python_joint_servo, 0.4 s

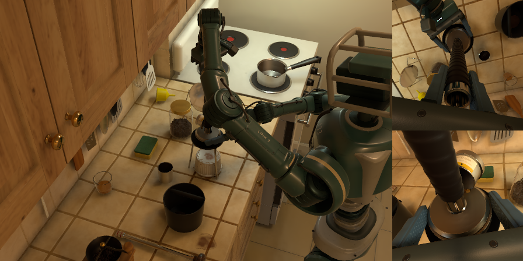R joints 52 20 -66 112 17 -61 -136, 510 73 183, 70 55 -46, 62 -79 1, 92. L joints 123 13 -95 58 -63 107 -140, 512 77 425, 1 -1 -100, 14 99 -1, 31. Torso joints 501. Base. Camera -252 1067 1329, 47 -57 -67, -77 -64 0
right.servo_j([0.906, 0.351, -1.155, 1.946, 0.299, -1.057, -2.370])
right.gripper.move(0.092)
left.servo_j([2.141, 0.224, -1.662, 1.016, -1.105, 1.875, -2.444])
left.gripper.move(0.031)
torso.move(0.501)
base.move(0.000, 0.000, 0.000)

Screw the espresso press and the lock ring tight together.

right.servo_j([0.911, 0.355, -1.155, 1.947, 0.309, -1.056, -2.378])
right.gripper.move(0.079)
left.servo_j([2.119, 0.216, -1.621, 1.004, -1.146, 1.912, -2.781])
left.gripper.move(0.011)
